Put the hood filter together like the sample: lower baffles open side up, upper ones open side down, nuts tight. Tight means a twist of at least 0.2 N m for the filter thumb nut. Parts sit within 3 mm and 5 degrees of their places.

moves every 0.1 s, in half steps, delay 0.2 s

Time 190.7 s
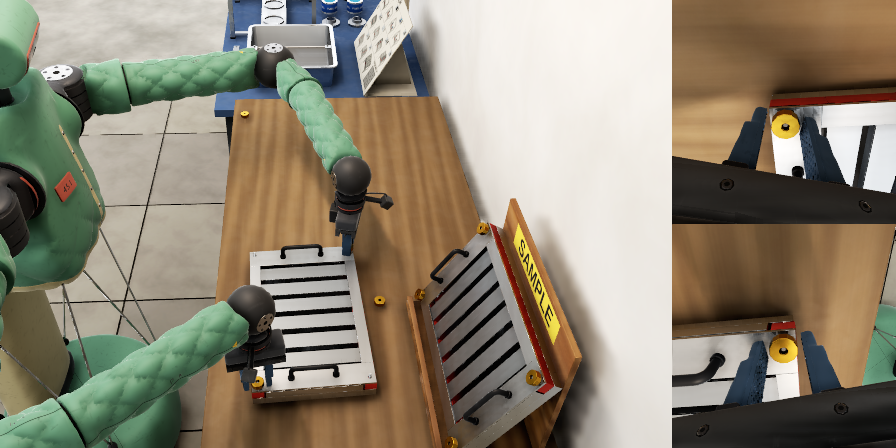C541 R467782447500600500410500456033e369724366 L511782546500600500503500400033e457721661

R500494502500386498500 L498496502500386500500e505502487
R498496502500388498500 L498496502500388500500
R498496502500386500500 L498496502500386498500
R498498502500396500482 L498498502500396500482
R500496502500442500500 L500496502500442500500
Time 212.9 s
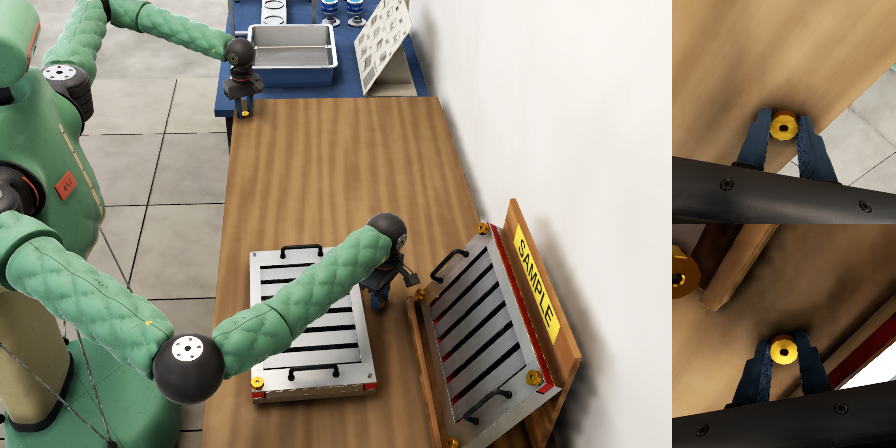C541 R530792512500600500445500417024e442733420 L430793709500600500414500450025e311722752

R493444472500494500500e496472491 L505448456500486500500
R489436453500486500500 L508446428500478498500
R487442430500478500500 L510454406502470500500
R482458415500474500500 L512466396500468500500
R480474404500472500500 L515476393500466500500
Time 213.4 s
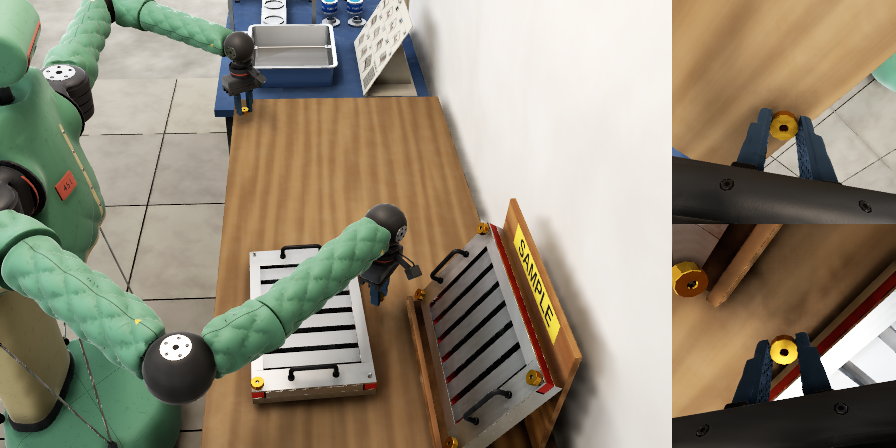C541 R528781505500600500451500413024e439728415 L431782698500600500421500439025e315722752

R479484402500470500500e457496451 L513480393500466500500
R481490402500470500500e456492453 L513484394500466500500
R481492402500470500500 L513488394498466500500e608508491
R477498400500470500500 L514490391498464500500e621506487
R480496404500472500500 L513488393500466500500e622496481
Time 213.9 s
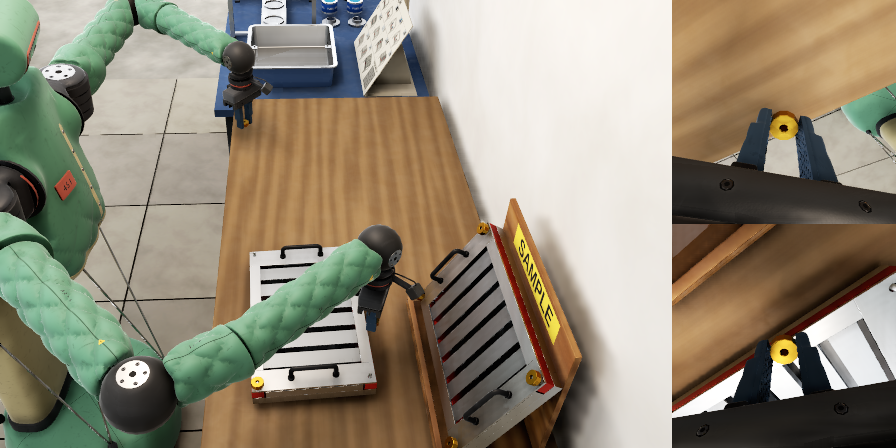C541 R524776480500600500476500403024e427724401 L435778670500600500444500417025e337722753

R480500408500472500500 L512494390500466500500e627500476
R483498419500476500500 L512494388500466500500e631502469
R487502440498482500500 L514494391498464500500e630500461
R491504464498490500500 L513496394498464500500e627500454
R495502485500494500500 L513498394500466500500e629502446
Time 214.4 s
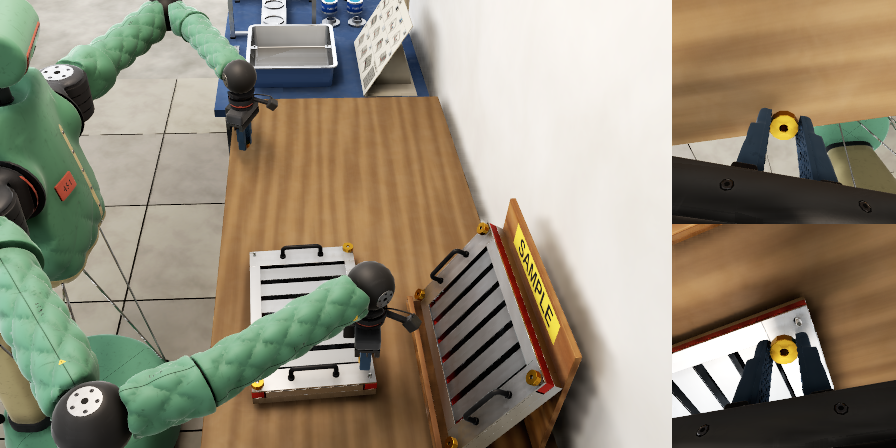C541 R519776457500600500500500400024e413724389 L439776641500600501472500404025e367723747

L513498394500466500500e629504438
R498496500 L513496393500464500500e625502433
L513498393498464500500e619502426
L511498392498466500500e616502419
L511498392500466498500e610500416
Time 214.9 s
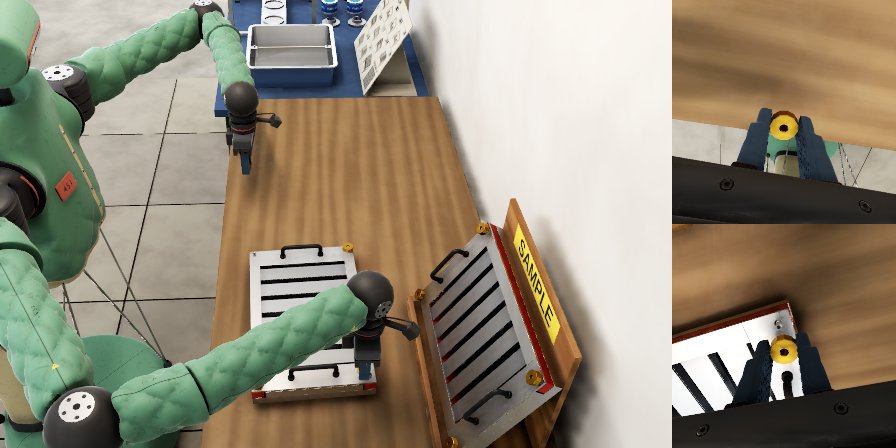C541 R519777453500600500504500400024e410724387 L443776612499600501504501400025e399722733

L513496394500466498500e606504409
L513496394498464500500e596506407
L513496393498464500500e591504402
L513498393498464500500e585504399
L513498394498466500500e578506397
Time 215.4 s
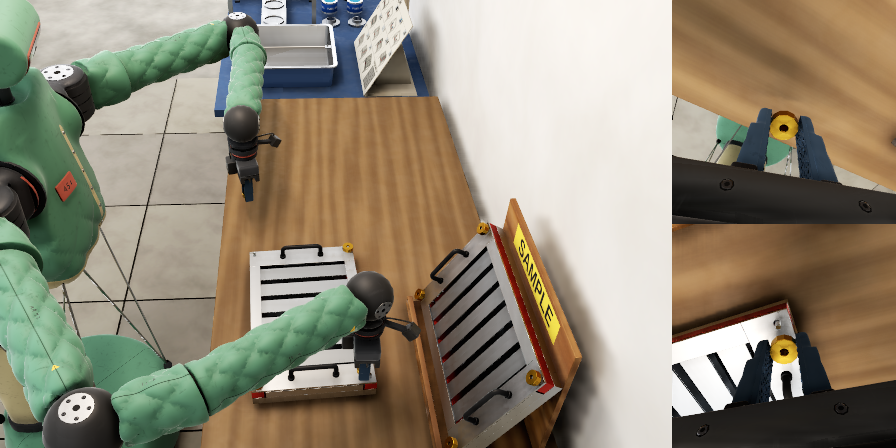C541 R519777453500600500504500400024e410724386 L447776581500600500539500408025e432722705

L510498396498466500500e570506396
L511498394500466500500e568506393
L512496396500466498500e560504394
Re513512509 L512496400498466498500e551504398
L510498410498470500500e540502412
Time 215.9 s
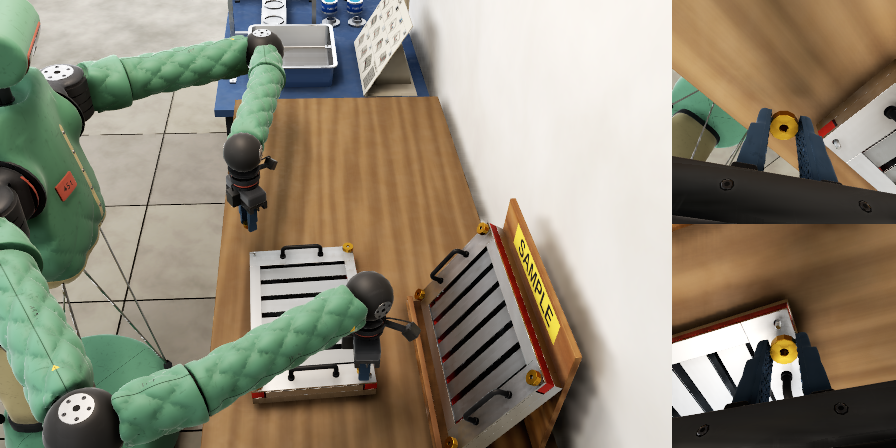C541 R519777453500600500504500400024e410724386 L451776552500600501565501424025e450721678

L507502434498478500500e528508432
L505502462498486500500
L501504484
hold
hold
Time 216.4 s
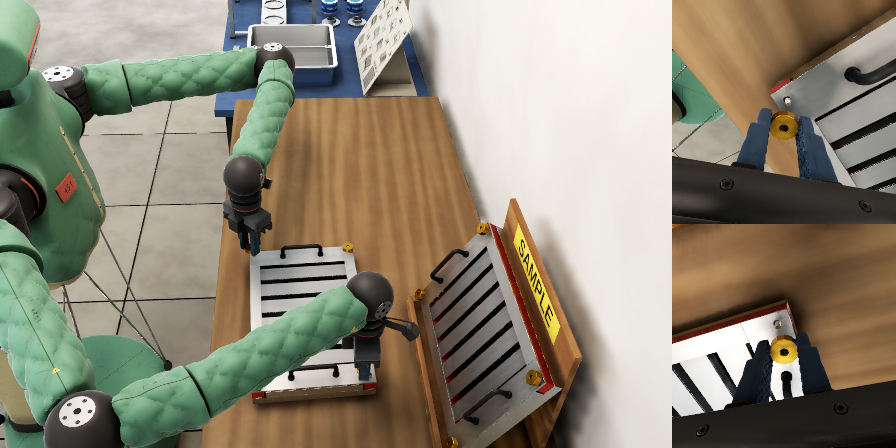C541 R519777453500600500504500400024e410724387 L453777537500600500578500437025e456721664

hold
hold
hold
R497496504
R499496506 L497498505
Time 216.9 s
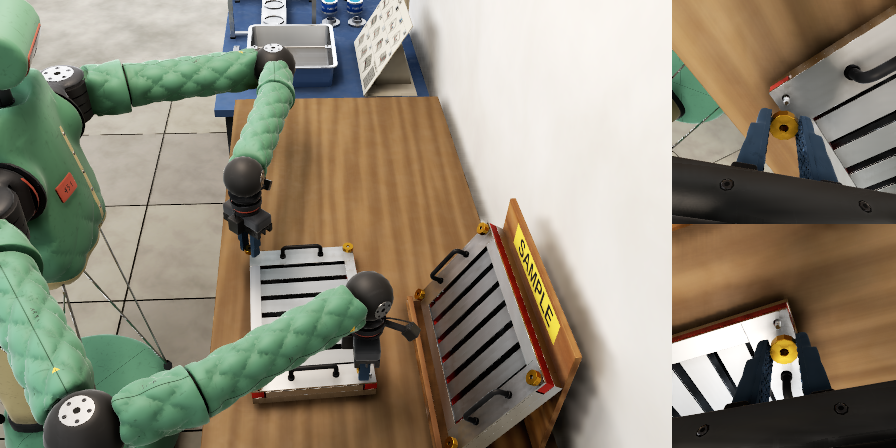C541 R519777453500600500504500400024e410724387 L453777537500600500578500437025e457722663

R499496506
hold
hold
hold
R507496504 L504498509
R517498505 L509500516
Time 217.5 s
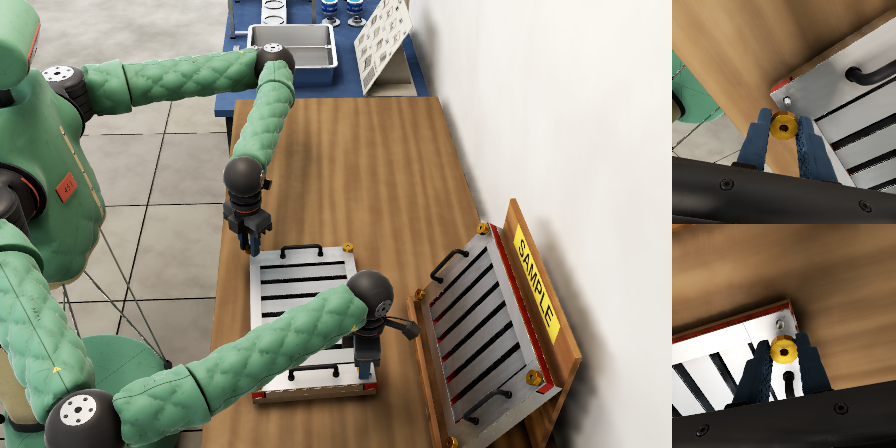C541 R519777454500600500504500400024e410724387 L453777537500600500578500437025e456722663

R517502505 L509504516
R511506504 L504508509
R504508501 L501508504
R500508500 L498508502
R498508502 L498510502500500498500
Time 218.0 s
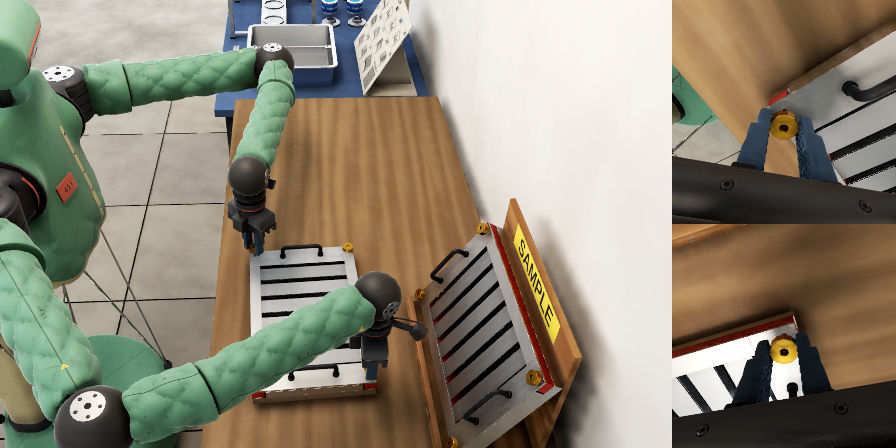C541 R522779454500600500504500400024e413725389 L455779540499600500578500437025e456723666

R497510504 L498512502
R497506504
hold
L497500504
hold
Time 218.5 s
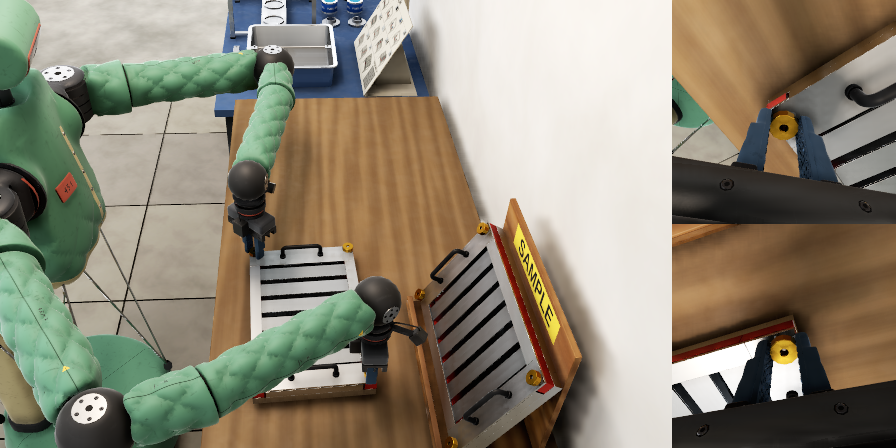C541 R522782454500600500504500400023e413726389 L456782540500600500578500437025e456724666

R498498502500506500500 L497500504502508500500
R498498502500544500500 L497500504502546500500
R498498502500588500500e511502508 L497500504500586500500
R497498504500608500500 L497500504500608500500
R497498504500610500500 L497500504502612500500
R497498504500614500500 L497500504502614500500e503498495
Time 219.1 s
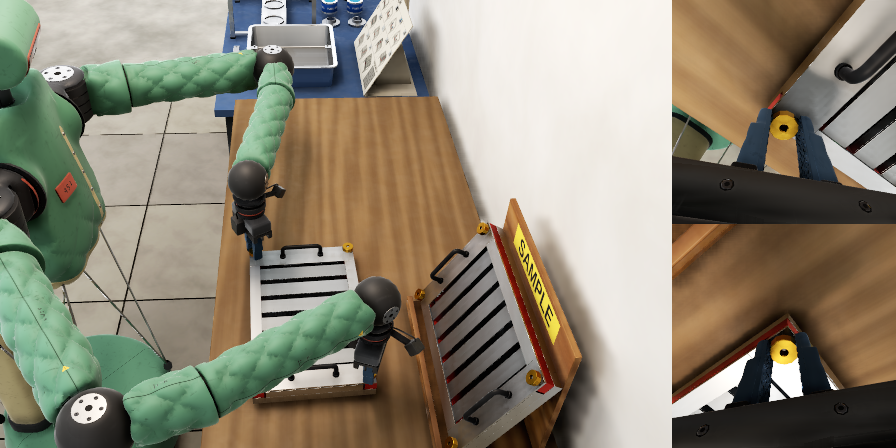C541 R522782454500600500463500407023e413726389 L456782540500600500546500411025e456724666

R497498504500614500500e514506511 L497500504500614500500
R497498504500612500500 L497500504500614500500
R499498504500610500500e514500511 L497500504502612500500
R499498504500614500500 L497498504500616500500
R499498504500614500500 L497498504500616500500
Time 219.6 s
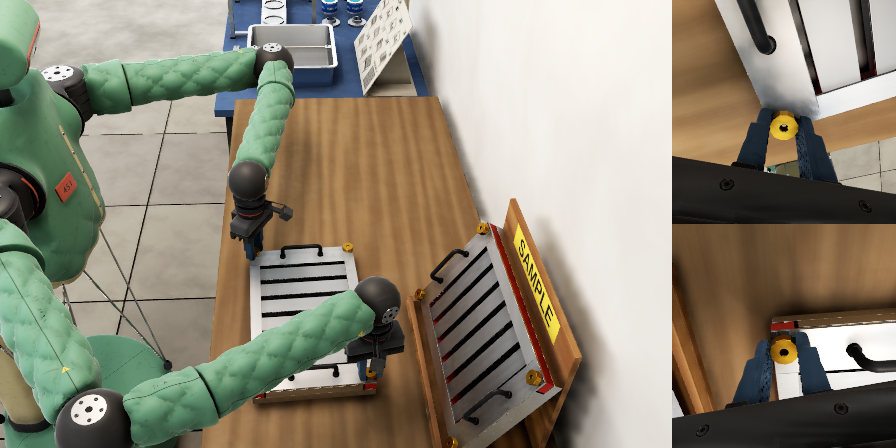C541 R522782454500600500400500494023e413727389 L456782539500600500439500421025e456723665

R499498504500612500500e509510508 L497498504502614500500
R499498504500610500500 L497498504500612500500
R499498504500612500500e509508508 L497498504500612500500
R499498504500612500500 L497498504500612500500
R499498504500612500500e511504508 L497498504500612500500
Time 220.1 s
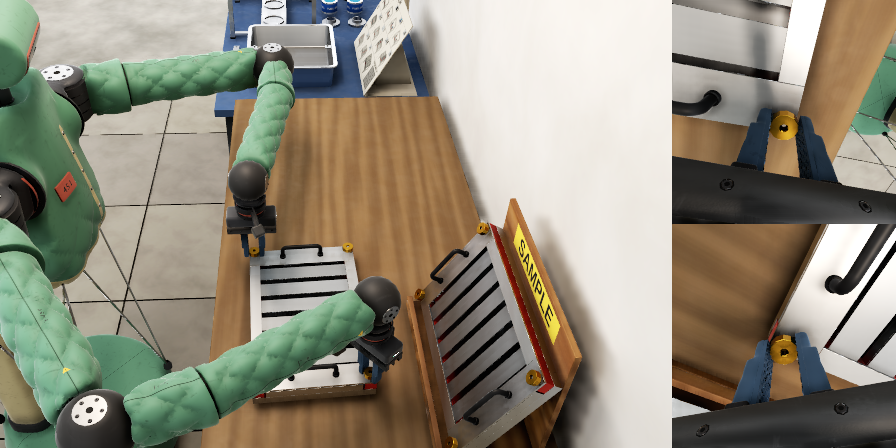C541 R522782454500600500436500577023e413727389 L455782539500600500400500502025e456723666

R499498504500612498500 L497498504500612500500e503500495
R500498502500612498500 L499498504500614500500
R500498502500610498500 L499498504500614498500
R500498502500612498500 L499498504500614498500
R500498502500612500500e509510508 L499498504500612500500
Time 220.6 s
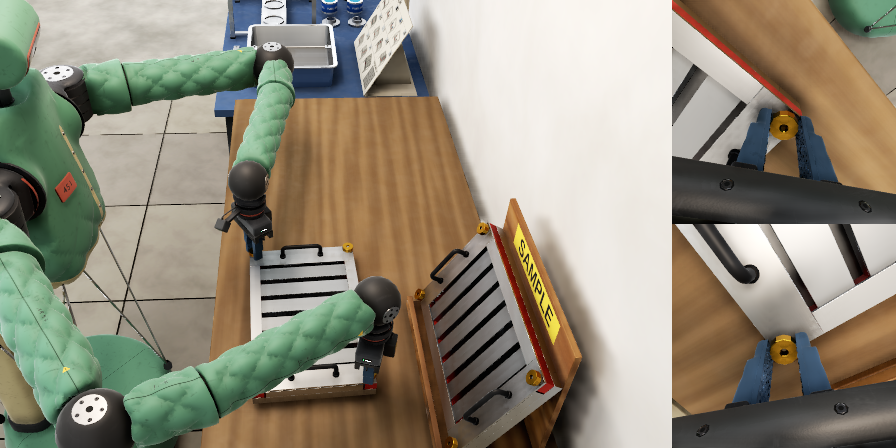C541 R522782454500600500542500591023e413727389 L455782539500600500460500592025e456722666

R500498502500612500500 L499498504500614500500
R500498502500612498500e511506508 L499498504500614500500
R500498502500614498500 L499498504500614500500
R500498502500614500500e511506508 L499498504500614500500e503498496
R500498502500614500500 L497498504500614500500
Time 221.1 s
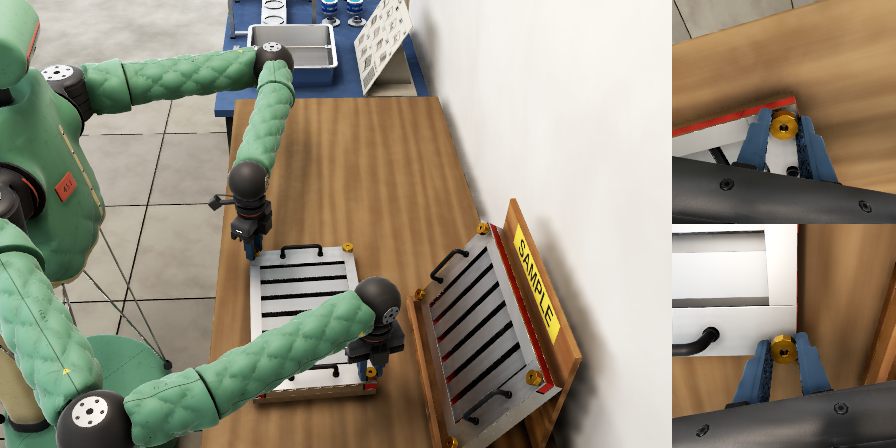C541 R522782454500600500599500512023e413728389 L455782540500600500557500582025e456722666

R500498502498606500500 L497498504500608500500
R500498502498568500500 L497498504500570500500
hold
R498498502500504498500
hold
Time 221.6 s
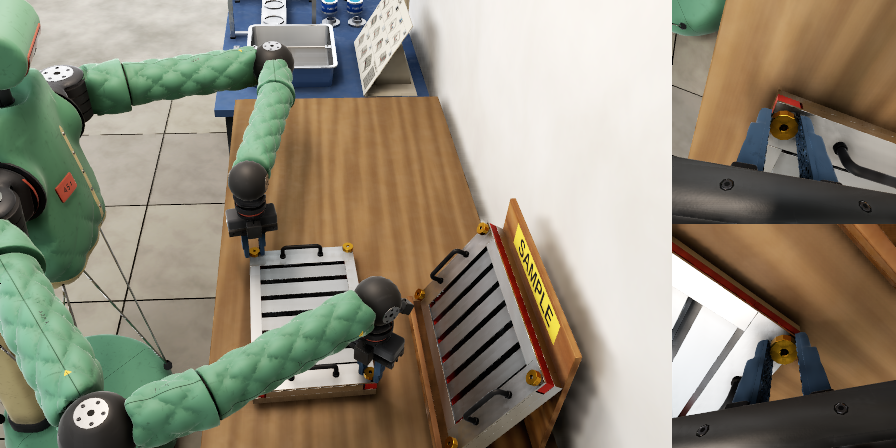C541 R522782454500600500583500444023e413729389 L455782540500600500597500525025e456722665

R498498502500500500500
L498496502
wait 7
R498498502500498500515 L498498502500498500515
R498498502500492500510 L498498502500492500508
R498498502500478500500 L498498502500480500500
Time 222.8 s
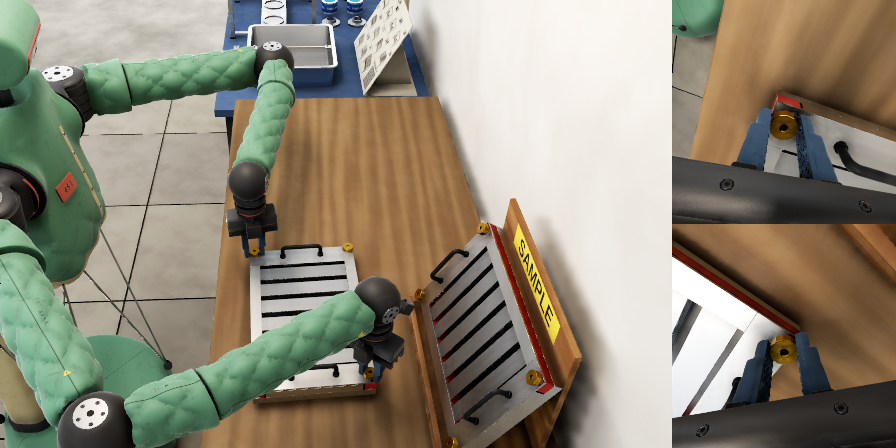C541 R522782454500600500582500443023e413729389 L455782540500600500597500525025e456722665

R500496502500442500500 L498498502500444500500
R500494502500408500500 L497498504500408500500
R498496502500392500500e511498508 L497498504500390500500
R498496502500388500500 L498496502500388500500
R498494502500386500500 L498496502500388498500e503504496
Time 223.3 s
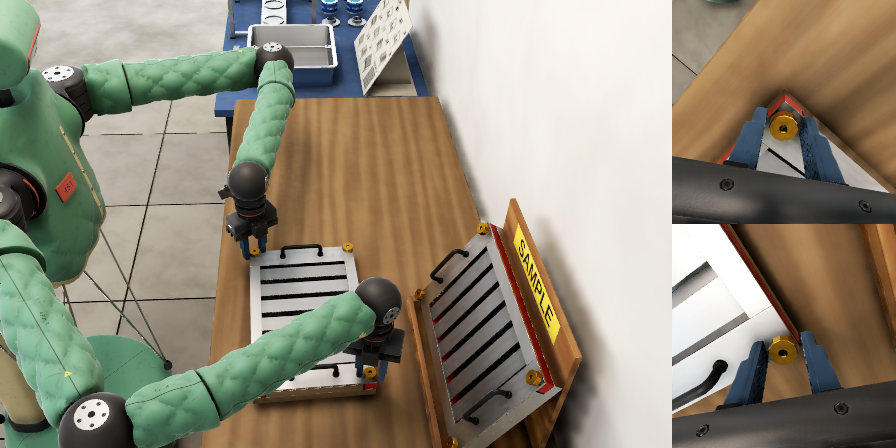C541 R522782454500600500600500501033e413729389 L455782540500600500566500575033e456722665

R498496502500386500500 L500498502500388498500
R498496502500386498500 L498498500498386500500
R498496502500388500500e511502508 L498498502498388500500e498510498
R497496504500386500500 L498496502500386500500
R499494504500388500500e514500511 L498496502500386500500
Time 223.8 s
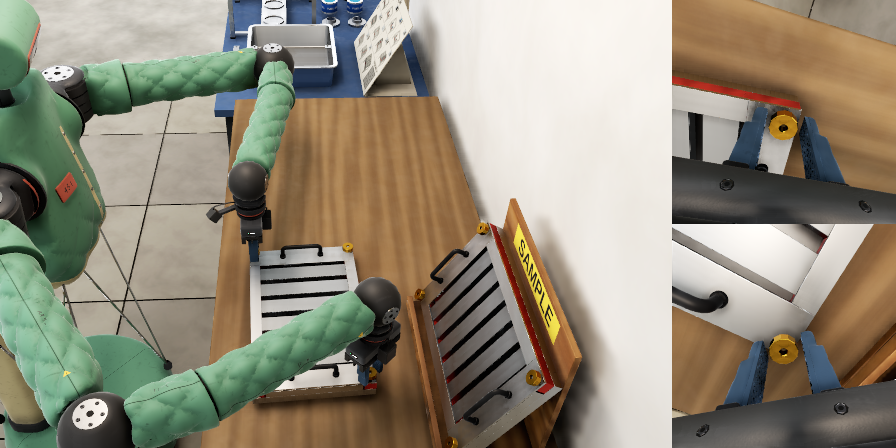C541 R522782454500600500558500581033e413729389 L455782540500600500478500598033e456723665

R498496502500386500500 L498498502500384500500
R498496502500388500500 L498498502500388500500e503502496
R498498502500388500500e509504508 L498498502500388500500
R498496502500384498500 L498496502500386498500
R498494502498388498500e511500508 L498496502500388498500
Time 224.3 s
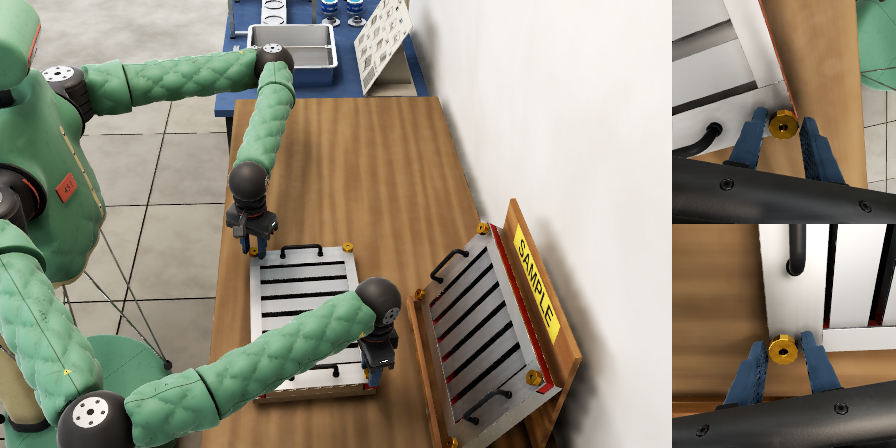C541 R522782454499600500450499587033e413728389 L455782540499600500402499520033e456722665

R498498502498388500500 L498498502500388500500
R500494502500388500500e514504511 L500498502498388500500
R498496502500388500500 L500498502498388500500
R498496502500388500500e511498508 L498496502500388500500
R498496502500388500500 L498496502500388500500
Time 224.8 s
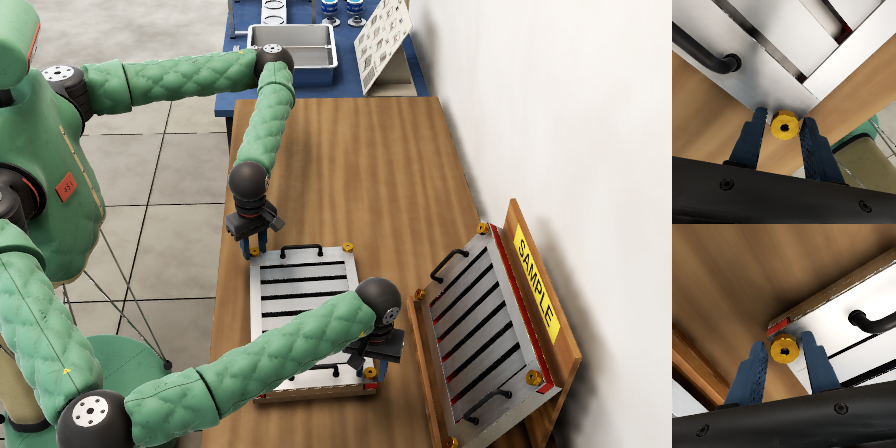C541 R523782454500600500401500510033e413728389 L456782540500600500426500433033e456723666

R498494502500386500500 L498496502500386498500
R497496504500386500500e511502508 L498498502500386500500e501506496
R497498504500384498500 L498498502500386500500
R498496502500384498500 L498498502500384500500
R498496502500388500500e509506508 L498498502500386500500
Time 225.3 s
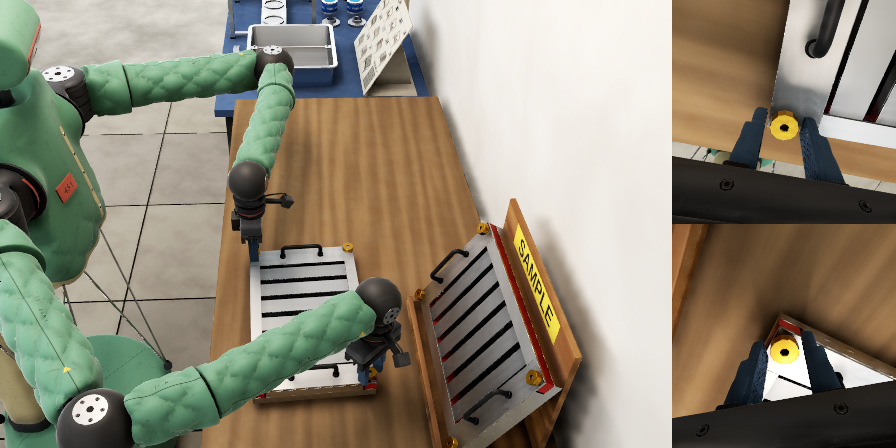C541 R522782454500600500450500414033e413727389 L456782540500600500530500405033e456725666

R498496502500396500482 L498498502500396500482
R498496502500440500500 L497498504500440500500
R498498502498496500500 L498498502500496500500
R500496502498554500500e514502511 L498496502500554500500
R500496502500592500500 L498496502500592500500
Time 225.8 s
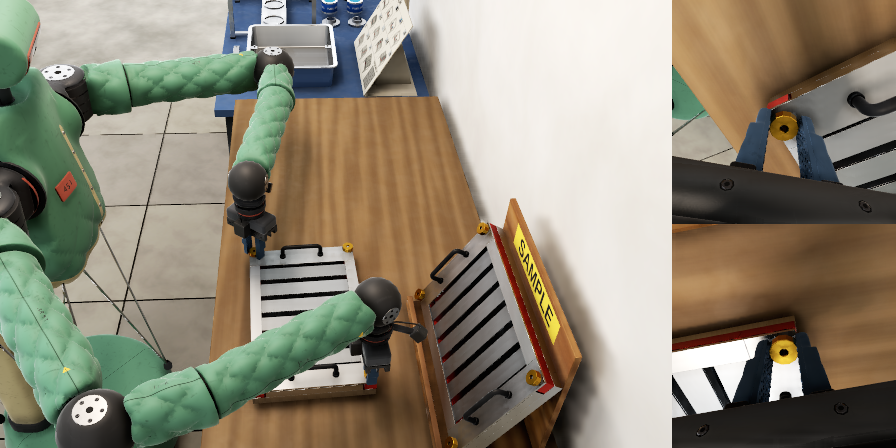C541 R522782454499600500514500401024e413727389 L455782540500600500583500445025e456725666

R500496502500610500500 L498496502500610500500
R500496502498618500490e511504508 L498496502500616500500e500496498
R500496502498618500500 L498496502500614500500
R500496502500616500500 L497496504500614500500
R500496502500616500500e509508508 L497496504500614500500
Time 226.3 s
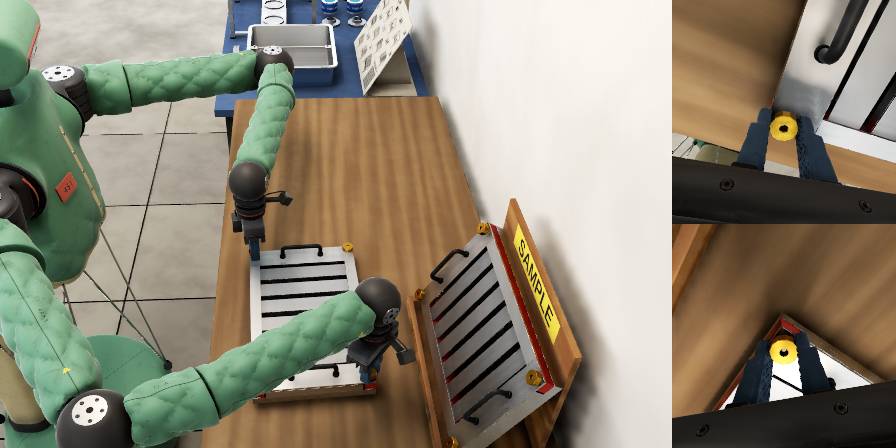C541 R522782454500600500426500432023e413727389 L456782540500600500501500400025e456724666

R500496502498616500500 L497496504500614500500
R500494502498616500500e514502511 L497496504500616500500
R500494502500616500500 L497496504500616500500
R500494502500616500500 L497496504500614500500
R500494502500618500500e514504511 L497496504500614500500e503496495
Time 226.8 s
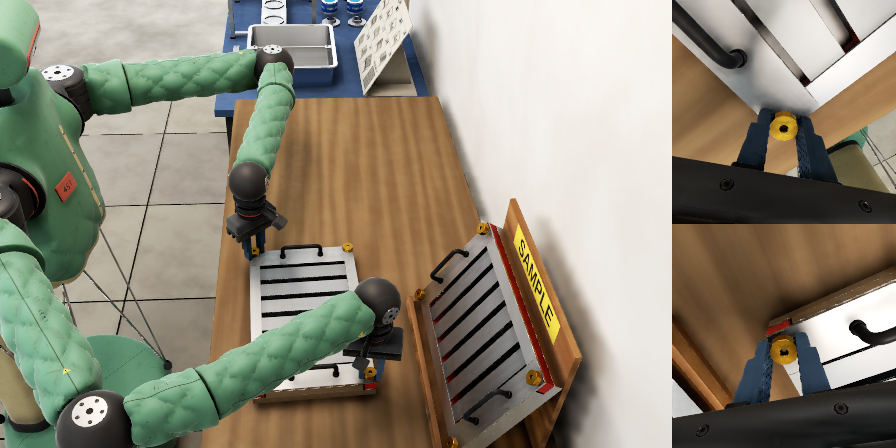C541 R522782454500600500402500519023e413728389 L455782539500600500420500440025e456724666

R500494502500618500500 L497496504500614500500
R500494502500614500500 L497496504500612500500
R500494502500616500500e514504511 L499496504500614500500
R500494502500618500500 L499496504500616500500
R500494502500616500500 L499496504500614500500
